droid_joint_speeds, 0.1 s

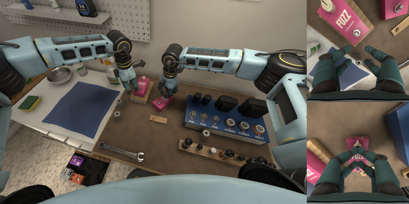R joints 91 32 -100 92 -90 80 22, 494 -110 77, 1 0 -100, -78 -62 0, 0, tips 19 -6 131, 19 6 131, -19 6 131, -19 -7 131. L joints 102 22 -107 84 -78 79 -98, 512 75 121, 0 0 -100, -92 -39 0, 31, tips 19 24 131, 19 -23 131, -19 -24 131, -19 24 131. Torso joints 644. Base. Camera 124 -6 551, 56 -5 -83, -9 -100 0

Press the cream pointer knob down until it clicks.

[-0.04, -0.03, -0.02, -0.05, -0.02, -0.03, -0.06, 1.00, 0.000, 0.046, -0.026, 0.000, -0.065, -0.043, 0.000, -0.065, -0.035, 0.000, 0.065, -0.035, -0.01, -0.02, 0.00, -0.04, 0.01, 0.01, -0.02, 0.73, 0.000, 0.000, 0.000, 0.000, 0.000, 0.000, 0.000, 0.000, 0.000, 0.000, 0.000, 0.000, -0.002, 0.000, 0.000, 0.00]
